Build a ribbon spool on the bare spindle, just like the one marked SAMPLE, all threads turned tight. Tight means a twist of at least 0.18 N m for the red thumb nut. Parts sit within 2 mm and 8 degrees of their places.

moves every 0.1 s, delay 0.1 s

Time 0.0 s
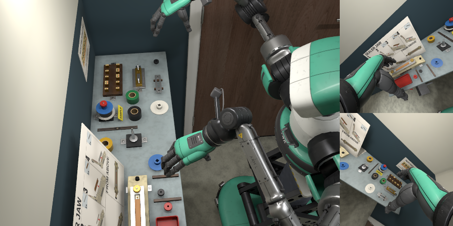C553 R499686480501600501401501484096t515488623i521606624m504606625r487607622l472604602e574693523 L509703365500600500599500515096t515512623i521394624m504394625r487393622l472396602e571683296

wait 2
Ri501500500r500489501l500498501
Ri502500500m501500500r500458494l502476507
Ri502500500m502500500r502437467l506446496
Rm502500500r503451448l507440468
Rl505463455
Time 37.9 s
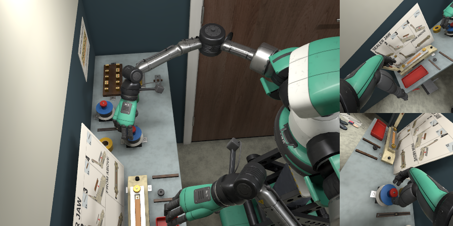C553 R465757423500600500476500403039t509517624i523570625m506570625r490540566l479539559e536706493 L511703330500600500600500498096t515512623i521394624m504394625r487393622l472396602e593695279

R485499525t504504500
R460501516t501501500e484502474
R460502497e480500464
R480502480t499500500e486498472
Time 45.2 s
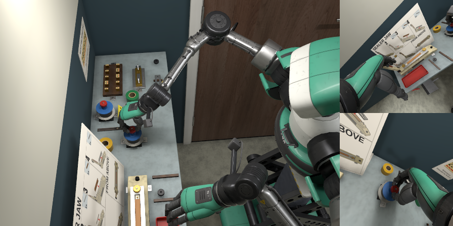C553 R462757426500600499402500519018t510529624i524560625m505563626r490542556l478542551e538692491 L512703330500600500600500499096t515512623i521394624m504394625r487393622l472396602e593695279

R501499500501516500500
R501499500500515499500
R501499500500515499500t514530488i497487495
R501499500500499500500
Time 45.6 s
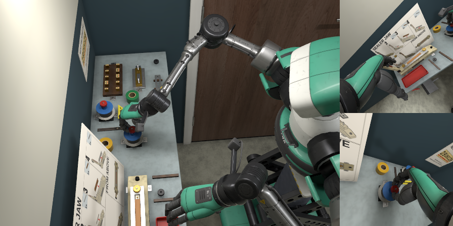C553 R462757426500600500408500540018t510529623i524560625m505564626r490543556l478542551e535691486 L512703330500600500600500499096t515512623i521394624m504394625r487393622l472396602e593695279

hold
hold
hold
Rt513530488i496486494
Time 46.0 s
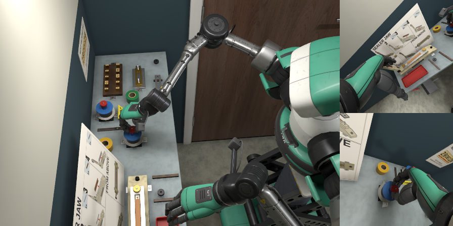C553 R462757426499600500407500536018t512529624i525560625m505564625r490543556l478542551e535691486 L512703330500600500600500499096t515512623i521394624m504394625r487393622l472396602e593695279

Rt511526490i497488495m500485493
Rt505511497i499495498m500493497
R500498500t499500500i501500500m501500500
Rt500499500i500501500m500501500
Rt501499500i500502500m500501500
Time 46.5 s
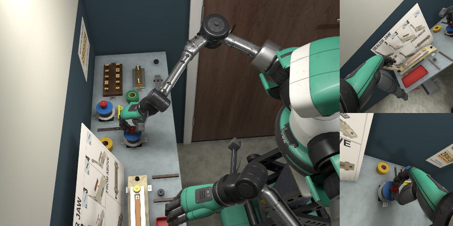C553 R462757426500600500407500536020t512528624i525561625m505565626r490543556l478542551e535691486 L512703330500600500600500499096t515512623i521394624m504394625r487393622l472396602e593695279

Rt501499500i500502500m500502500
R501498500t501496500i500505500m500504500
R501491500t502490500i500511500m500509499r500499502l500499501
R501481500500499500500t502488500i499515500m501512499r500498506l501498505
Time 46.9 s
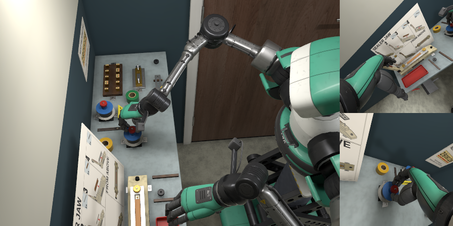C553 R462756426500600500407500537026t512525624i525564625m505568626r490543556l478542551e535691486 L512703330500600500600500499096t515512623i521394624m504394625r487393622l472396602e593695279

R503468501500496500500t502492500r500499504l500498504e506488505
R507459501500494500500r500497504l500499503e510485510
R516462501500490500500r500498504l501499503e513487516
R524474502500486500500l501499503e516491522
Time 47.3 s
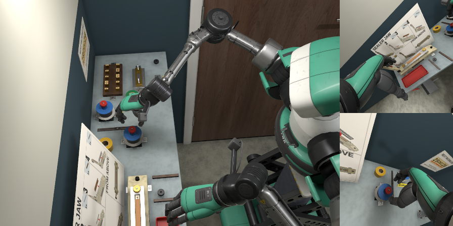C553 R464742426499600500405499531050t515515624i524579625m506579625r490540562l478539555e538687488 L512703330500600500600500499096t515512623i521394624m504394625r487393622l472396602e593695279

R529485503500484500500
R530493503500485499500r500501502l500500502
R526498503500487499500
R520500502500490499500
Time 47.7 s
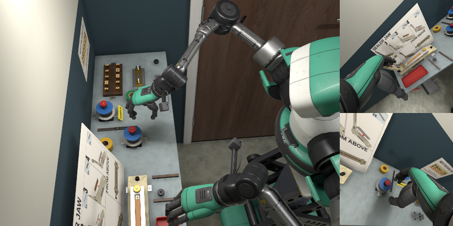C553 R476737427499600500401500511051t515514624i524579625m506580625r490540565l479538559e545685498 L512703330500600500600500499096t515512623i521394624m504394625r487393622l472396602e593695279

R511500501500494500500
R505500500
hold
R500500500
